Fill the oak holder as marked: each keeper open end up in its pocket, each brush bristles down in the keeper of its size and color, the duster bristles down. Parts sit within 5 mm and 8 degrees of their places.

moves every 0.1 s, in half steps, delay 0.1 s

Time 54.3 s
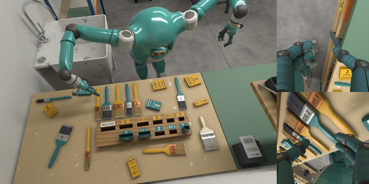C563 R417727369547588497433538563054t500464646i512534647m488535647e391666445 L640710453500600500521500402041t500529646i512471647m488471647e641658528

R396506547538566514500e510476512
R400508547534566510500e508478506
R406514543530560508500e506482502
R424522534520548504500e502488496
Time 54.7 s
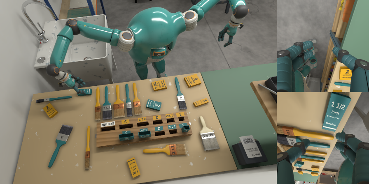C563 R392729381538592502477508597054t500464646i512534647m488535647e393660448 L640710453500600500521500402041t500529646i512471647m488471647e641659528

R452530522510530502500e504488492
R474526512504516502500e504488492
hold
R498502500
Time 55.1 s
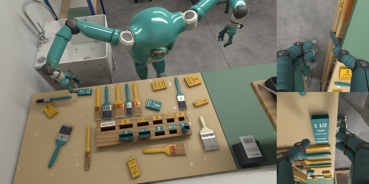C563 R382734385537593501497500600054t500464646i512534647m488535647e394658447 L640710453500600500521500402041t500529646i512471647m488471647e641659528

hold
hold
R502510498
R502524496e500496486
R502538494e500494476
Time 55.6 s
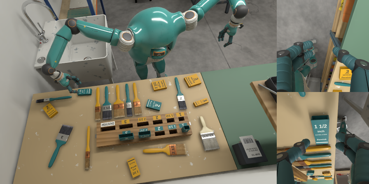C563 R382735385537593501497500600054t500464646i512534647m488535647e394658446 L640710453500600500521500402041t500529646i512471647m488471647e641659528

R500546494500502500500
R500546496
R500540498e498504480
R500530500e502496480
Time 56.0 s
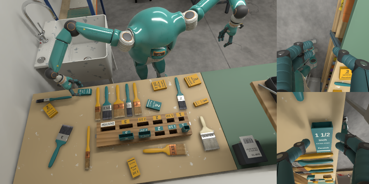C563 R382744384537593501498500600054t500464646i512534647m488535647e393658442 L640710453500600500521500402041t500529646i512471647m488471647e641658528

R500520500e502496484
R500510500
hold
hold
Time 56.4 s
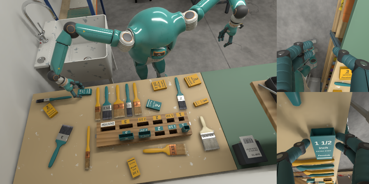C563 R382749383537593501498500600054t500464646i512534647m488535647e394658438 L640710453500600500521500402041t500529646i512471647m488471647e641659528

Rt500505500i500495500m500496500
Rt500512500i500489500m500488500
Rt500504499i500496500m500497500
Rt500507498i500494499m500495499
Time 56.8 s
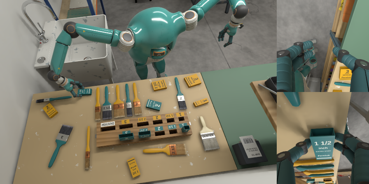C563 R382749384537593501498500600042t500470646i512530647m488529647e394657438 L640710453500600500521500402041t500529646i512471647m488471647e641659528

hold
Rt500506499i500494499m500495499
Rm500495499
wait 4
R500502500
hold
hold
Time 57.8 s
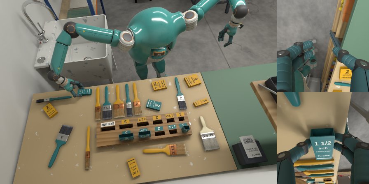C563 R382749384537593501498500600041t500471646i512529647m488529646e394657438 L640710453500600500521500402041t500529646i512471647m488471647e641659528

R508484490502498500500
R518466478502494500500
R542456458504484500500
R568452442504472500500
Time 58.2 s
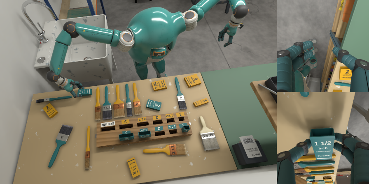C563 R384745381537593502496499600041t500470646i512528647m488529646e394656438 L640710453500600500521500402041t500529646i512471647m488471647e641659528

R588456429500462500500
R596462427494458498500e500508460
R602468431488456498500e500514462
R604470433484456496500e502512460
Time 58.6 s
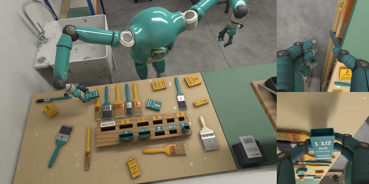C563 R401736368535593512470499596041t500470646i512528647m488529646e395656429 L640710453500600500521500402041t500529646i512471647m488471647e641658528

R608476437480458496500e504512460
R608476439476460496500e504510462
R612478441474464496500e506512460
R612478443474466498500
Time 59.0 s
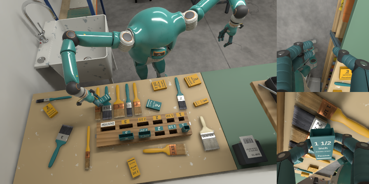C563 R425730354533594509441513580041t500470646i512528647m488529646e396658421 L640710453500600500521500402041t500529646i512471647m488471647e641659528

R614482445472468500500
R616482447470468498500
R616482449468470500500
R616482451468472502500
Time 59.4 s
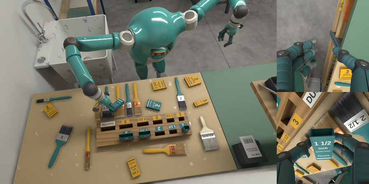C563 R450726342533594498424528559041t500470646i512528647m488529646e398660410 L640710453500600500521500402041t500529646i512471647m488471647e641659528

R616482453466474502500
R616484453464474504500
R618484455460476506500
R616484457458478508500
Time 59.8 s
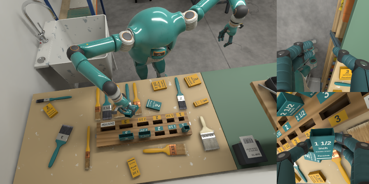C563 R478722330532592478412538530041t500470646i512528647m488529646e405663397 L640710453500600500521500402041t500529646i512471647m488471647e641659528

R614484459458478510500e554506434
R616484459454480514500e562506432
R614484461450482518500
R612488463448484520500
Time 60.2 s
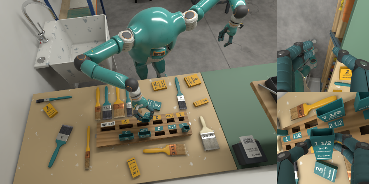C563 R503718321529584454406534503041t500470646i512528647m488529646e416666382 L640710453500600500521500402041t500529646i512471647m488471647e641659528

R608488461446490522500
R606490463444496524500
R600494463448502522500
R590500463452508518500e624526455
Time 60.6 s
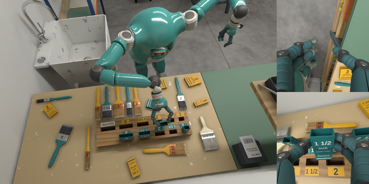C563 R527716313520565426402515486041t500470646i512528647m488529646e438670367 L640710453500600500521500402041t500529646i512471647m488471647e641659528

R564510468466510510500e590520473
R538518476482508502500
R512516486492504500500
R502508496
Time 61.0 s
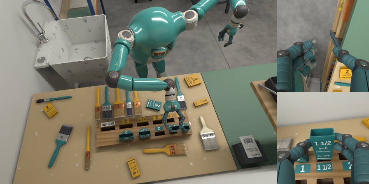C563 R538717307512549414401507490041t500470646i512528647m488529646e458675360 L640710453500600500521500402041t500529646i512471647m488471647e641658528

hold
hold
R502510502502500498500
R504520504
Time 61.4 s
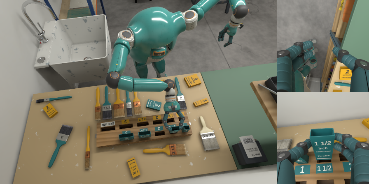C563 R539719306512548413401507490041t500470646i512528647m488529646e459676360 L640710453500600500521500402041t500529646i512471647m488471647e641658528

R504520502
R502516500
R500510498
R498508498
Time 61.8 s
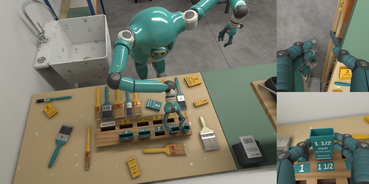C563 R540723307512549414401507490041t500470646i512528647m488529646e459678360 L640710453500600500521500402041t500529646i512471647m488471647e641658528

R496506496
R494504494
R496504496498500500500
R500506502496500500500
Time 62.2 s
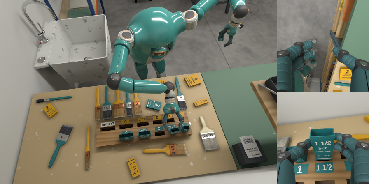C563 R539724306512549413401507490041t500470646i512528647m488529646e459679360 L640710453500600500521500402041t500529646i512471647m488471647e641658528

R502510508492500504500
R504514510488500506500
R508520512486500506500
R508524514486500506500
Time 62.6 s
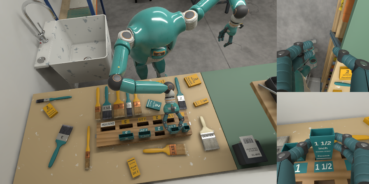C563 R539725307511544411401505490041t500470646i512528647m488529646e460681359 L640710453500600500521500402041t500529646i512471647m488471647e641658528

R506526512488500504500
R504528508492500502500
R500522502
R500514500
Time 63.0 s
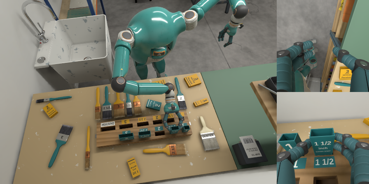C563 R540732309510536407401501490041t500470646i512528647m488529646e464686359 L640710453500600500521500402041t500529646i512471647m488471647e641658528

R500508500
hold
hold
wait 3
R500498502
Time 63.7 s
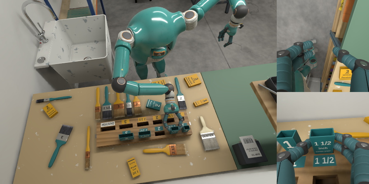C563 R540733309510536407401501490041t500470646i512528647m488529646e464687359 L640710453500600500521500402041t500529646i512471647m488471647e641658528

hold
hold
hold
R500502500t500503500i500497500m500498500
Rt500500499i500499500m500499500
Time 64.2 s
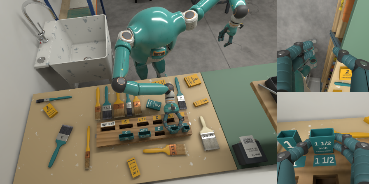C563 R540733309510536407401501490041t500470646i512528647m488529646e464687359 L640710453500600500521500402041t500529646i512471647m488471647e641658528

R500500502t500499500i500502500m500502500
R500494504t500497500i500503500m500503500
R500486510t500497500i500504500m500504500
R498476520m500502500
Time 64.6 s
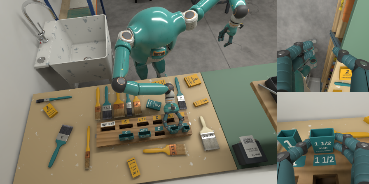C563 R540733310510536407401501490045t500468646i512530647m488530647e464686359 L640710453500600500521500402041t500529646i512471647m488471647e641658528

R496462532
R494452542t500505500i500495500m500496500e494468500 L498500496
R486458546504502500500t500511500m500490500e492468502 L492502478
R474472542512504496500t500505500i500494500m500495500 L484504454500502502500
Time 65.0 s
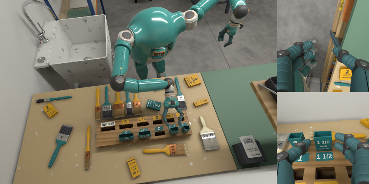C563 R539725316510536407401501489048t500467646i512532647m488532647e463682359 L640710453500600500521500402041t500529646i512471647m488471647e641658528

R450470542526512486500t500505500i500494500m500495500 L474508422498502504500
R426470546540520476500t500501500i500499500m500499500 L465512398498502508500
R412468549548528468500t500505499i500497499m500497499 L459514386498500508500
R406470549552534466500t500502500i500497500m500497500 L455518382496498508500
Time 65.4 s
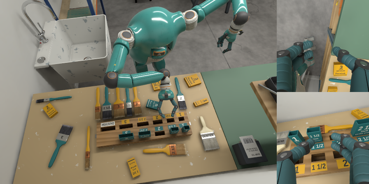C563 R529718326507552415401512499033t500475646i512525647m488525647e453676361 L634711438497600499519500402041t500529646i512471647m488471647e650658511

R402474549552538468500t500503499i500497499e402460543 L453522380496498508500
R398478553550538470500t500499500i500498500e398460557 L453522380496498508500
R394482557546540472500t500499500e398468567 L453522380498498508500
R394484557542542476500e402472575 L453522380498496506500
